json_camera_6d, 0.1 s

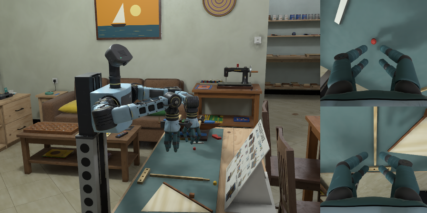R 57 187 1517, 2 97 24, -23 23 -95, 23, tips 19 -19 131, 19 19 131, -19 20 131, -19 -20 131. L 179 190 1877, 2 97 23, 54 18 -82, 26, tips 19 21 131, 19 -21 131, -19 -21 131, -19 21 131. Base. Camera 687, -2 -97 -23
{"right": {"position": [0.057, 0.187, 1.517], "rotation": [0.973, 0.037, -0.226, -0.228, 0.234, -0.945], "gripper": 0.023, "thumb": [0.019, -0.019, 0.131], "index": [0.019, 0.019, 0.131], "middle": [-0.019, 0.020, 0.131], "ring": [-0.019, -0.020, 0.131]}, "left": {"position": [0.179, 0.190, 1.877], "rotation": [0.839, -0.143, 0.525, 0.544, 0.183, -0.819], "gripper": 0.026, "thumb": [0.019, 0.021, 0.131], "index": [0.019, -0.021, 0.131], "middle": [-0.019, -0.021, 0.131], "ring": [-0.019, 0.021, 0.131]}, "base": [0.000, 0.000, 0.000]}

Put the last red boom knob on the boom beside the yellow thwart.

{"right": {"position": [0.057, 0.187, 1.517], "rotation": [0.973, 0.037, -0.226, -0.228, 0.233, -0.945], "gripper": 0.023, "thumb": [0.019, -0.019, 0.131], "index": [0.019, 0.020, 0.131], "middle": [-0.019, 0.019, 0.131], "ring": [-0.019, -0.020, 0.131]}, "left": {"position": [0.180, 0.201, 1.880], "rotation": [0.839, -0.142, 0.525, 0.544, 0.183, -0.819], "gripper": 0.026, "thumb": [0.019, 0.021, 0.131], "index": [0.019, -0.021, 0.131], "middle": [-0.019, -0.021, 0.131], "ring": [-0.019, 0.021, 0.131]}, "base": [0.000, 0.000, 0.000]}
